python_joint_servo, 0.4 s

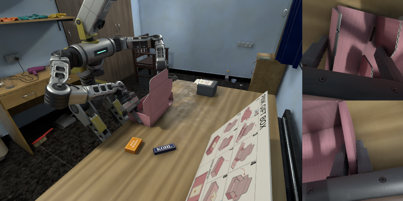R joints 74 46 -104 123 26 -76 96, 455 -165 26, 64 -6 -77, -9 -100 0, 14. L joints 91 30 -110 95 88 -57 61, 477 79 31, 12 -20 -97, -9 -98 19, 81. Torso joints 356. Base. Camera 835 -734 528, -42 76 -49, 89 45 -6
right.servo_j([1.297, 0.807, -1.809, 2.143, 0.448, -1.335, 1.678])
right.gripper.move(0.014)
left.servo_j([1.595, 0.531, -1.921, 1.655, 1.538, -0.994, 1.060])
left.gripper.move(0.081)
torso.move(0.356)
base.move(0.000, 0.000, 0.000)

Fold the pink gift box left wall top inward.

right.servo_j([1.286, 0.798, -1.815, 2.132, 0.430, -1.329, 1.688])
left.servo_j([1.472, 0.724, -1.727, 1.686, 1.803, -0.836, 0.772])
left.gripper.move(0.090)
